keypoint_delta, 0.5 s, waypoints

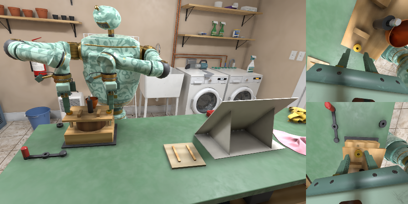R -367 318 642, 0 100 0, -43 0 90, 44. L -184 314 683, 0 100 0, -40 1 92, 40. Base. Camera 493, 2 39 92, 100 -6 0

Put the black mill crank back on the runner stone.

R484496457528501528468500469 L599481557501501501501501501 B500500500
